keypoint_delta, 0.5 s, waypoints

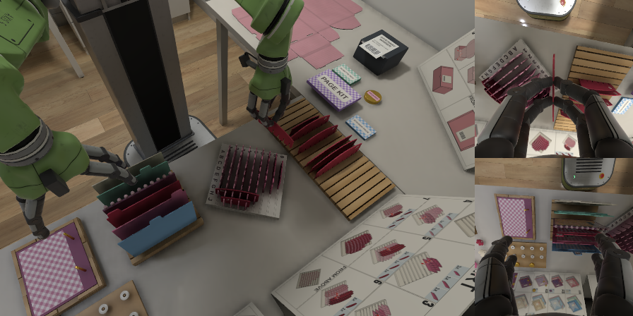R -234 425 177, 0 100 0, 78 0 62, 126, tips 18 -74 147, 18 74 147, -18 74 147, -18 -74 147. L 94 525 436, 6 99 -8, 74 0 67, 0, tips 19 4 145, 18 -7 146, -18 -6 146, -18 5 145. Base. Camera 654, 3 86 51, 100 -4 0

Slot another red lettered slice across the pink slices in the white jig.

R500500500 L452511453496500519517500507t500470477i500544464m500542466r500458466 B500500500
